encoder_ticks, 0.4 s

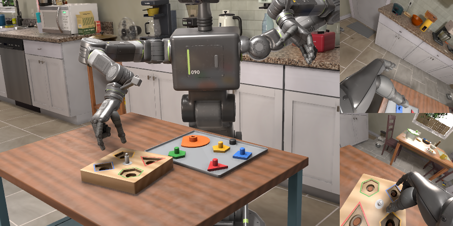R joints 107 38 -109 80 -116 61 -88, 669 -245 111, 15 21 -97, 81 -58 0, 46, tips 15 4 127, 15 85 125, 6 43 74, -10 40 66, -22 39 60. L joints 19 116 21 138 84 -81 166, 394 332 340, 79 -30 -53, -11 -93 36, 96, tips 15 12 123, 21 -106 124, 4 -106 125, -13 -107 122, -28 -104 102. Torso joints 239. Base. Camera 1944 170 595, -94 -17 -29, -16 99 -6
3264,2480,807,2953,733,2745,1052,46,15,4,127,15,85,125,6,43,74,-10,40,66,-22,39,60,2269,3365,2283,3624,3006,1132,3941,96,15,12,123,21,-106,124,4,-106,125,-13,-107,122,-28,-104,102,239,0,0,2048

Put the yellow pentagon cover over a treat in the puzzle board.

3271,2488,804,3187,625,2801,1322,47,15,3,125,15,81,125,7,43,74,-10,40,66,-21,39,59,2269,3364,2283,3624,3006,1132,3941,96,15,12,123,21,-106,124,4,-106,125,-13,-107,122,-28,-104,102,239,0,0,2048
